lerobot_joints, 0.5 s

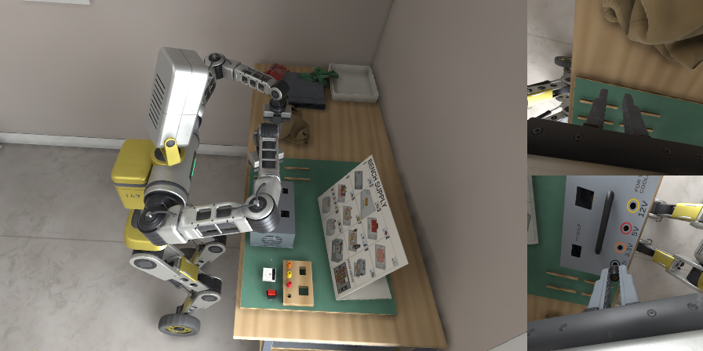R joints 108 4 -88 95 -72 92 -27, 344 62 1029, 0 0 -100, -88 -48 0, 13. L joints 127 76 -124 109 99 -89 121, 386 375 964, 0 0 -100, 100 0 0, 23. Torso joints 377. Base. Camera 310 -742 1988, 2 64 -76, 100 3 5
{"right_j1.pos": 107.9, "right_j2.pos": 4.4, "right_j3.pos": -87.8, "right_j4.pos": 95.4, "right_j5.pos": -71.8, "right_j6.pos": 91.9, "right_j7.pos": -27.0, "right_grip.pos": 12, "left_j1.pos": 126.6, "left_j2.pos": 75.5, "left_j3.pos": -124.0, "left_j4.pos": 109.3, "left_j5.pos": 98.7, "left_j6.pos": -88.9, "left_j7.pos": 120.9, "left_grip.pos": 21, "t1.pos": 377.1, "forward.pos": 0.0, "left.pos": 0.0, "turn_left.pos": 0.0}

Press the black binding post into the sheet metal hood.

{"right_j1.pos": 102.4, "right_j2.pos": -0.2, "right_j3.pos": -93.0, "right_j4.pos": 95.4, "right_j5.pos": -78.3, "right_j6.pos": 85.6, "right_j7.pos": -24.8, "right_grip.pos": 0, "left_j1.pos": 126.6, "left_j2.pos": 75.6, "left_j3.pos": -124.0, "left_j4.pos": 109.3, "left_j5.pos": 98.7, "left_j6.pos": -88.9, "left_j7.pos": 120.9, "left_grip.pos": 21, "t1.pos": 377.1, "forward.pos": 0.0, "left.pos": 0.0, "turn_left.pos": 0.0}
